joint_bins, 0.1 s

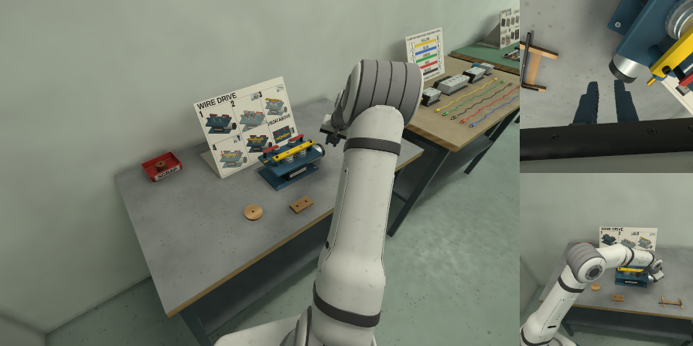R joints 29 38 86 7 33 3, 672 -316 141, 37 -12 -92, 57 81 12, 19. Torso joints 480. Base. Camera 4 130 696, 71 -18 -69, -24 -97 0

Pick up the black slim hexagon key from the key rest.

131 127 136 130 115 95 43 128 128 128 128
